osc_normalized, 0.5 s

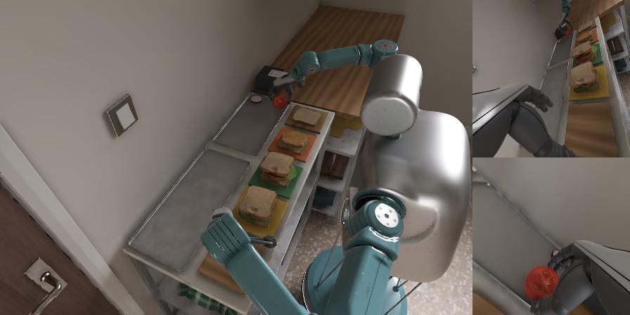R 556 -378 65, 0 0 -100, 100 -4 0, 63, tips 15 8 124, 21 85 125, 4 86 126. L 410 402 193, 0 0 -100, -65 76 0, 84, tips 15 3 124, 21 -96 125, 4 -96 125. Base. Camera 199 718 864, 34 -62 -71, -90 -44 -4

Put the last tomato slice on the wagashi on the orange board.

[-0.234, 0.348, 0.041, 0.001, 0.009, -0.560, 0.01, -0.001, 0.007, 0.000, 0.000, -0.007, 0.000, 0.000, 0.000, 0.000, 0.000, 0.000, 0.000, 0.000, 0.000, 0.000, -0.73, 0.000, 0.000, 0.000, 0.000, 0.000, 0.000, 0.000, 0.000, 0.000, 0.000, 0.000, 0.000]
